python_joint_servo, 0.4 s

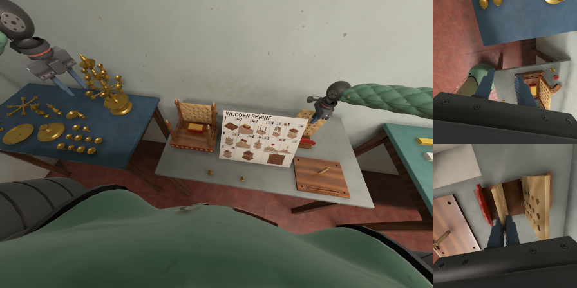R joints 90 60 -117 96 -93 63 -53, 757 -454 939, 0 0 -100, 100 0 0, 6. L joints 116 99 -107 124 91 -99 -87, 499 606 1232, 0 0 -100, 93 -38 0, 40. Torso joints 846. Base. Head 9 59. Camera 128 12 1590, 51 8 -86, 16 -99 0
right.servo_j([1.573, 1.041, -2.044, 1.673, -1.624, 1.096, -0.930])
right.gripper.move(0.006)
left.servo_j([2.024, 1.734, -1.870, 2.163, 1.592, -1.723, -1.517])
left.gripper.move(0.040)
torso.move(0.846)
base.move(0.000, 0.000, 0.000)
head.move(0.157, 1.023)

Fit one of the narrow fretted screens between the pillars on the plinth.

right.servo_j([1.586, 1.050, -2.037, 1.684, -1.620, 1.114, -0.931])
right.gripper.move(0.000)
